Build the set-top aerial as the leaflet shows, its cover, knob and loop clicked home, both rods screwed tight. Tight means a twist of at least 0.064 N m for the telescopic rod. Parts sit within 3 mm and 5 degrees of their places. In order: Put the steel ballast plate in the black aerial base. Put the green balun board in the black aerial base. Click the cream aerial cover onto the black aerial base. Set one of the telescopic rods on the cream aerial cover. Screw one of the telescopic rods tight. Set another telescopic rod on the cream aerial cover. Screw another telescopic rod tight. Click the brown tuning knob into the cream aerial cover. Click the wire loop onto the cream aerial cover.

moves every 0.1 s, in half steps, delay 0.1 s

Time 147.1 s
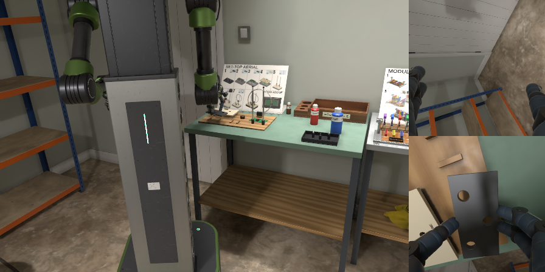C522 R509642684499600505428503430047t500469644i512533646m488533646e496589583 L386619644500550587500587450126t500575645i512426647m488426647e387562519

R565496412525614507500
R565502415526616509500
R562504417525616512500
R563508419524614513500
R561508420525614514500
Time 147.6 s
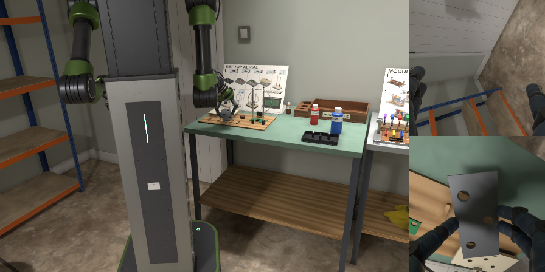C522 R522641667504597523400503505047t500469644i512533646m488533646e495588569 L386619644500550587500587450126t500575645i512426647m488426647e387562519

R562510422523614515500
R561510423524614517500
R560510426525614519500
R559510427525614519500
R560508428525614519500
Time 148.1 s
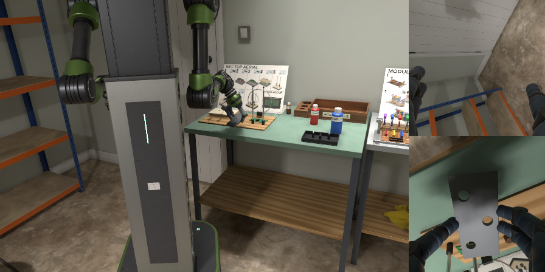C522 R535643651516593533436485576047t500469644i512533646m488533646e490586563 L386619644500550587500587450126t500575645i512426647m488426647e387562519

R560508428524612520500
R561508430525612522500
R559508431525612522500
R560506433527612520500
R560506433527612520500
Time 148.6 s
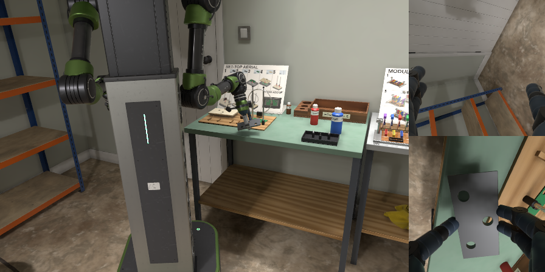C522 R548645636530590531514463592047t500469644i512533646m488533646e482586566 L386619644500550587500587450126t500575645i512426647m488426647e387562519

R563504433528612522500
R563504433526612523500
R564502435526612523500
R564502435526612523500
R567500435525612522500
